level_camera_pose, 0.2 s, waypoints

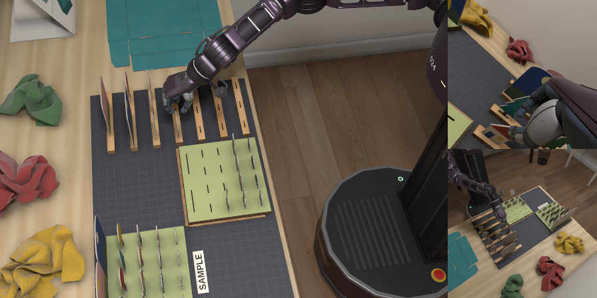R -113 1081 841, -7 100 -1, -99 -7 -16, 7, tips 13 25 104, 13 53 105, 5 36 62, -8 33 55, -17 33 50. Base. Camera 1206, 0 83 56, 100 0 0
R472770460493600499401493484007t500500500i500500500m500500500r500500500l500500500 B500500500

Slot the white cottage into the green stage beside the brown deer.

R471773462493600499401493485007t499500500
